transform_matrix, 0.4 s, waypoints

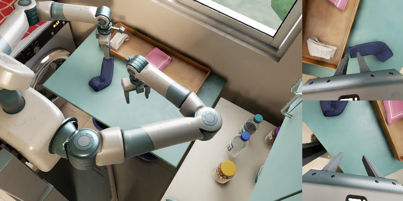R 456 -197 990, 0 0 -100, 77 -64 0, 81. L 626 99 920, -6 -4 -100, -88 -46 7, 34. Base. Camera -98 -544 2205, 42 21 -88, 53 -85 5
right matrix: 0.640 0.769 0.003 0.456 0.769 -0.640 -0.001 -0.197 0.001 0.003 -1.000 0.990; gripper: 0.081
left matrix: 0.464 -0.884 -0.059 0.626 -0.886 -0.463 -0.037 0.099 0.005 0.070 -0.998 0.920; gripper: 0.034
base: 0.000 0.000 0.000

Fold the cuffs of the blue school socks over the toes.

right matrix: 0.640 0.769 0.003 0.456 0.769 -0.640 -0.001 -0.197 0.002 0.003 -1.000 0.990
left matrix: 0.473 -0.879 -0.063 0.627 -0.881 -0.471 -0.037 0.103 0.003 0.073 -0.997 0.871
